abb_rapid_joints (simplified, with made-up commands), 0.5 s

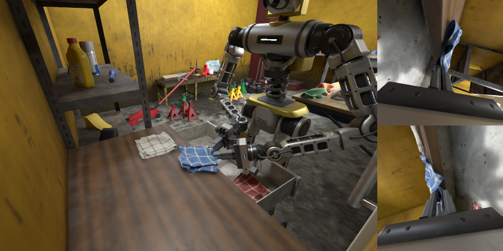R joints 14 13 -78 88 -63 -63 6, 404 29 827, 96 16 -24, -24 -4 -97, 18. L joints 2 38 -47 96 15 6 -78, 417 76 829, 69 -68 -24, 17 -17 97, 2. Torso joints 484. Base. Camera 809 517 1269, -45 -76 -46, -85 52 -2
T_ROB_R: MoveAbsJ [14.2,13.3,-78.3,88.3,-63.0,-63.2,6.1], v10, fine, tool0;
T_ROB_R: g_MoveTo 18.0;
T_ROB_L: MoveAbsJ [2.3,37.7,-47.4,96.2,15.5,5.6,-77.7], v10, fine, tool0;
T_ROB_L: g_MoveTo 2.2;
Set_torso [483.7];
Set_base [0.0,0.0,0.0];

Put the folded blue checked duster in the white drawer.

T_ROB_R: MoveAbsJ [14.3,13.4,-78.1,88.8,-62.7,-63.3,5.5], v10, fine, tool0;
T_ROB_R: g_MoveTo 23.0;
T_ROB_L: MoveAbsJ [2.5,36.5,-47.2,96.8,15.1,4.0,-78.0], v30, fine, tool0;
T_ROB_L: g_MoveTo 1.4;
Set_base [-0.1,0.0,0.0];
